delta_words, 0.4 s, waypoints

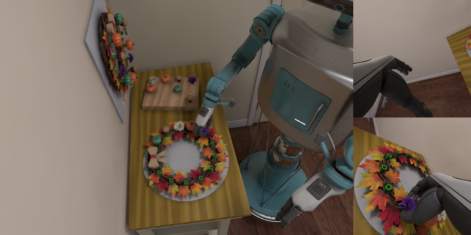R 29 964 658, 1 100 0, -69 0 -72, 37, tips 15 21 124, 21 72 126, 4 73 125. L 245 689 213, 0 100 0, 83 0 56, 96, tips 15 12 123, 21 -106 124, 4 -106 125. Base. Camera 1046, -8 79 61, 99 10 0

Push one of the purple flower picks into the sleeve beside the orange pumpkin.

R down 2 close 1t500501500i500499500m500499500 L right 0 B500500500
